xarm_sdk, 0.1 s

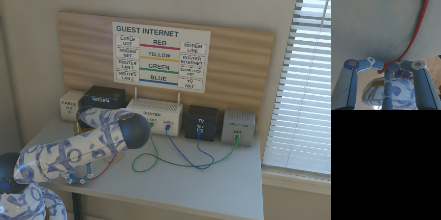R 326 -44 9, -26 17 -95, -80 -59 11, 8, tips 0 -14 131, 9 8 130, -4 9 129. Base. Camera -616 -497 848, 87 12 -47, 16 -99 4
arm.set_servo_cartesian([325.8, -43.7, 9.3, 173.3, 16.9, -55.3])
arm.set_gripper_position(47)
arm.move_thumb(0.0, -14.1, 131.1)
arm.move_index(9.1, 7.7, 130.1)
arm.move_middle(-3.8, 8.9, 129.5)
base.move(0.0, 0.0, 0.0)

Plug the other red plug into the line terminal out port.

arm.set_servo_cartesian([325.9, -43.8, 29.6, 173.3, 16.9, -55.3])
arm.set_gripper_position(0)
arm.move_thumb(0.0, -2.3, 124.7)
arm.move_index(-1.9, -1.5, 120.6)
arm.move_middle(2.8, -1.4, 121.0)
